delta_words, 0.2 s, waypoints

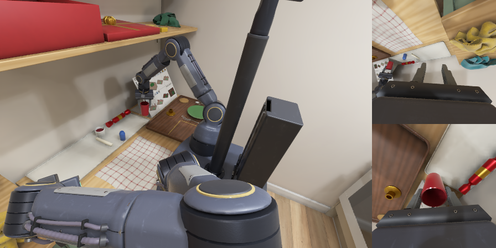R -215 597 992, -4 98 17, -98 0 -21, 57. L -303 462 273, -39 72 58, -83 0 -56, 40. Base. Camera 1472, 6 58 81, 99 -11 0

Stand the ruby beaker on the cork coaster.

R right 53 up 3 away 6 ccw 1 close 3 L right 0 tipaway 0 B500500500
